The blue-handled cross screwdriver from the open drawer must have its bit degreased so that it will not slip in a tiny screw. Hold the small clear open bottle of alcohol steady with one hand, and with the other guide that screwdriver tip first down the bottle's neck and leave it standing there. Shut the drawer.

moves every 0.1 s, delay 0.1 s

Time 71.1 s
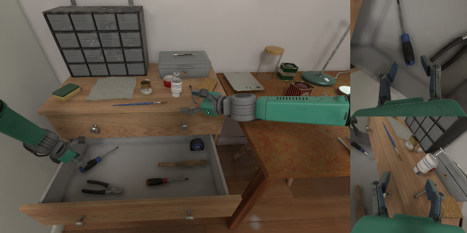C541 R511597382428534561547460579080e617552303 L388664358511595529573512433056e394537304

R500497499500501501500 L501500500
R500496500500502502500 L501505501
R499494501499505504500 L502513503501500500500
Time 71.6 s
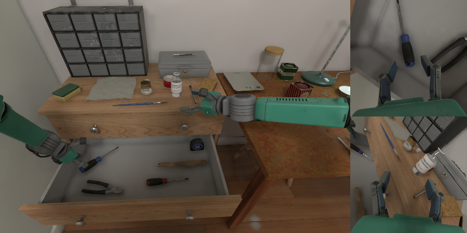C541 R510595383430532564553463576080e617556302 L389668360511595529573512433056e396544304

R497486506498513511500e494520499 L504526509
R496484507498514512500e491524499 L503522507501499501500
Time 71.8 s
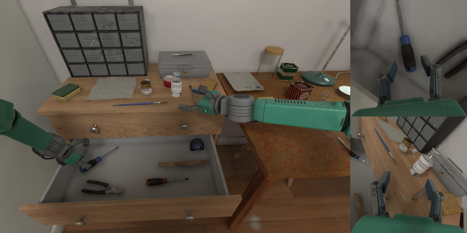C541 R510593384433528569562469572080e616560302 L389674362512595529573512433056e399551305

R495484506498514512500 L503517505
R496484506497515512500 L501512503501500500460
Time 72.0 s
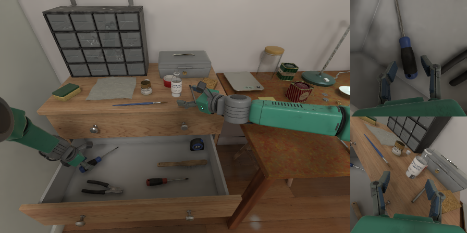C541 R509590385438523575571476566080e614565302 L390679364511595530573513433056e401557304

R496484506497515512500 L501507502500500500460
R496485505498514512500 L501503500500500500460
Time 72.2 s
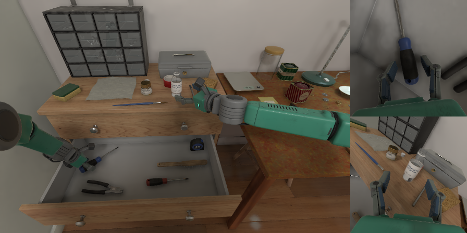C541 R508587387445520581580485558080e611569302 L390682364511595530573512433056e402560304

R497487505498512511500
R498489504499510509500 L500498499501500500460
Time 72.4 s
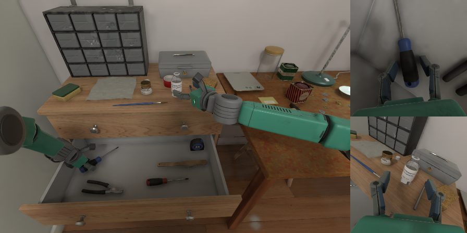C541 R507584388452518586586493550080e608572302 L390683365511595530573512433034e402561304

R498491502499507506500 L500497499500500500490
R500495500499504503500 L500497499500500500490
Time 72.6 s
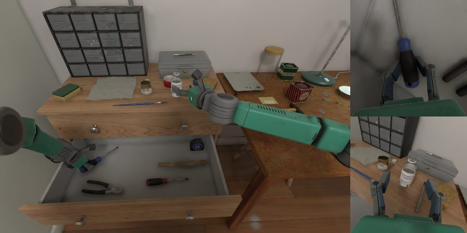C541 R506582389457516589590499544080e606574303 L390683365511595530573513433033e402561304

R500497499500502501500 L501497499500500500490
hold
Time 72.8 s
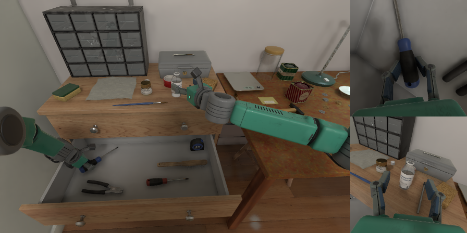C541 R506582390459516590591501542080e605574303 L390683365511595530573512433033e402561304

hold
L500495498
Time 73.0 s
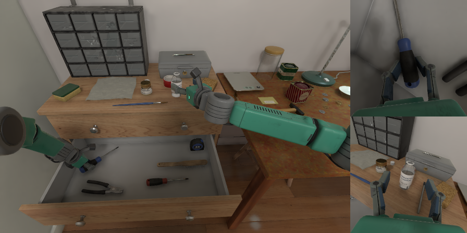C541 R506582389459515590591500542080e605574303 L390683365511595529573512433033e402561304

L499491497
L498483494
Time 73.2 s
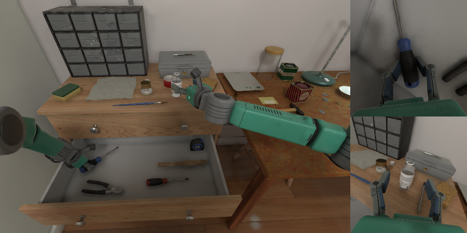C541 R506582389459515590591500542080e605574303 L390682364511595529573512433033e402559304

L499474489
L502466484
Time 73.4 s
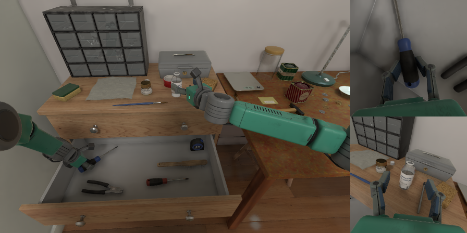C541 R506582389459515590591500542080e605574303 L390679363511595530573513433033e399552304

L505462477
L508461472500500500500
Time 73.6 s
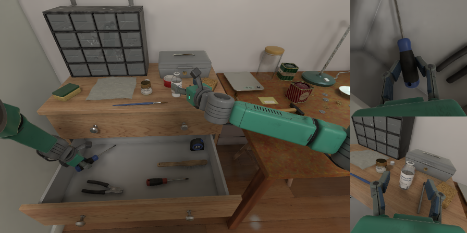C541 R506582389459515590591500542080e605574303 L390671359511595530573513433033e394542304

L510460470
L511460469
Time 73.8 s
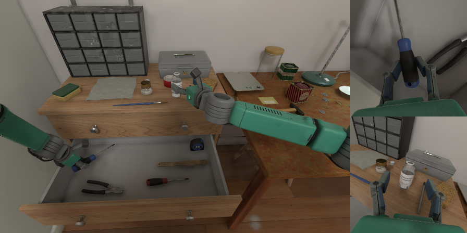C541 R506582389459515590591500542080e605574303 L392663354510595530573513433033e388532300

L511461469
L510463471
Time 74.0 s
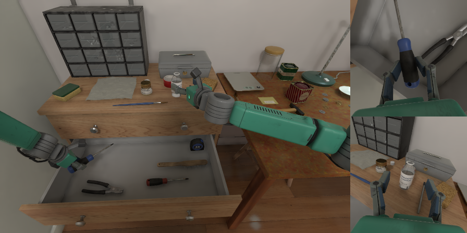C541 R506582390459515590591500542080e605574303 L395655347511595530573513433033e383523296

L509468475
L507476480
